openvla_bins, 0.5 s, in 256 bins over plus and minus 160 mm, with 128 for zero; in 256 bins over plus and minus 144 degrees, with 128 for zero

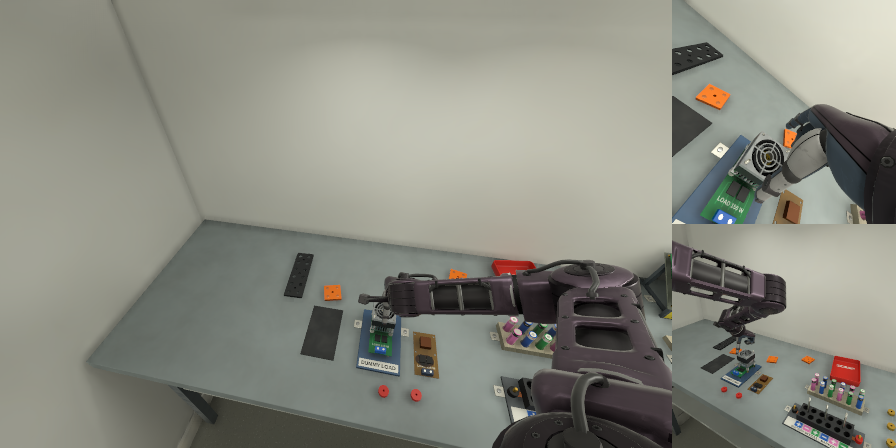R 128 202 724, -7 74 67, 20 -65 73, 60, tips 12 -10 103, 13 88 104, 5 37 65, -9 34 55, -18 32 50. Base. Camera 757, 0 -75 -66

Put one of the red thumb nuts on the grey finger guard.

135 139 115 128 126 126 116 128 141 129 127 114 129 128 128 128 128 128 128 128 128 128 128 128 128
